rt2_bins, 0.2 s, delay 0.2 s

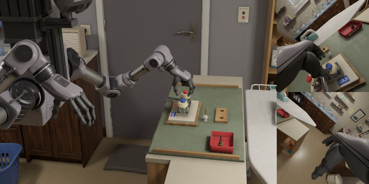R 305 -370 417, 0 0 -100, 100 0 0, 96, tips 15 -12 123, 26 105 124, 5 106 125, -16 106 122, -40 102 103. L 536 442 152, 3 0 -100, -100 2 -3, 40, tips 15 -19 125, 23 -74 125, 5 -74 125, -11 -40 66, -27 -38 59. Base. Camera 728 -1313 927, -21 89 -40, 98 21 -4

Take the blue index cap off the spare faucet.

0 128 128 128 128 128 128 0 128 128 128 128 128 128 128 128 128 128 128 128 128 128 128 127 128 121 128 128 128 161 128 125 128 128 130 129 128 130 128 128 128 128 128 128 128 128 128 128
